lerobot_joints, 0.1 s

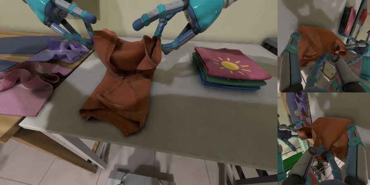R joints 62 41 -61 105 -87 50 22, 420 10 150, -4 75 -66, -75 -46 -48, 0, tips 0 -3 123, 75 0 122, 0 10 123, -75 0 122. L joints 51 70 -56 110 -63 51 -1, 428 181 148, 2 -75 -67, 82 -37 44, 0, tips 0 4 124, 76 0 122, 0 -9 124, -82 0 119. Torso joints 410. Base. Head 9 46. Camera 157 12 243, 69 10 -72, 15 -99 0
{"right_j1.pos": 62.1, "right_j2.pos": 41.0, "right_j3.pos": -61.0, "right_j4.pos": 104.8, "right_j5.pos": -86.5, "right_j6.pos": 49.8, "right_j7.pos": 21.6, "right_grip.pos": 0, "right_thumb_x.pos": 0.0, "right_thumb_y.pos": -3.3, "right_thumb_z.pos": 123.5, "right_index_x.pos": 74.8, "right_index_y.pos": 0.0, "right_index_z.pos": 122.2, "right_middle_x.pos": 0.0, "right_middle_y.pos": 9.6, "right_middle_z.pos": 122.8, "right_ring_x.pos": -75.2, "right_ring_y.pos": 0.0, "right_ring_z.pos": 121.8, "left_j1.pos": 51.1, "left_j2.pos": 69.7, "left_j3.pos": -55.6, "left_j4.pos": 109.8, "left_j5.pos": -63.1, "left_j6.pos": 50.5, "left_j7.pos": -1.2, "left_grip.pos": 0, "left_thumb_x.pos": 0.0, "left_thumb_y.pos": 4.3, "left_thumb_z.pos": 123.7, "left_index_x.pos": 75.5, "left_index_y.pos": 0.0, "left_index_z.pos": 121.7, "left_middle_x.pos": 0.0, "left_middle_y.pos": -8.7, "left_middle_z.pos": 124.3, "left_ring_x.pos": -82.0, "left_ring_y.pos": 0.0, "left_ring_z.pos": 119.4, "t1.pos": 410.3, "forward.pos": 0.0, "left.pos": 0.0, "turn_left.pos": 0.0, "pan.pos": 8.6, "tilt.pos": 45.8}

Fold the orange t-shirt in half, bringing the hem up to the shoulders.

{"right_j1.pos": 61.5, "right_j2.pos": 40.9, "right_j3.pos": -60.7, "right_j4.pos": 104.9, "right_j5.pos": -85.8, "right_j6.pos": 49.7, "right_j7.pos": 17.7, "right_grip.pos": 0, "right_thumb_x.pos": 0.0, "right_thumb_y.pos": 19.1, "right_thumb_z.pos": 106.7, "right_index_x.pos": 74.7, "right_index_y.pos": 0.0, "right_index_z.pos": 122.3, "right_middle_x.pos": 0.0, "right_middle_y.pos": -20.7, "right_middle_z.pos": 99.2, "right_ring_x.pos": -75.5, "right_ring_y.pos": 0.0, "right_ring_z.pos": 122.4, "left_j1.pos": 50.0, "left_j2.pos": 69.0, "left_j3.pos": -54.4, "left_j4.pos": 108.5, "left_j5.pos": -61.3, "left_j6.pos": 52.9, "left_j7.pos": -7.7, "left_grip.pos": 0, "left_thumb_x.pos": 0.0, "left_thumb_y.pos": -18.6, "left_thumb_z.pos": 106.6, "left_index_x.pos": 76.2, "left_index_y.pos": 0.0, "left_index_z.pos": 122.0, "left_middle_x.pos": 0.0, "left_middle_y.pos": 25.1, "left_middle_z.pos": 97.4, "left_ring_x.pos": -84.7, "left_ring_y.pos": 0.0, "left_ring_z.pos": 117.3, "t1.pos": 410.3, "forward.pos": 0.0, "left.pos": 0.0, "turn_left.pos": 0.0, "pan.pos": 8.6, "tilt.pos": 45.8}
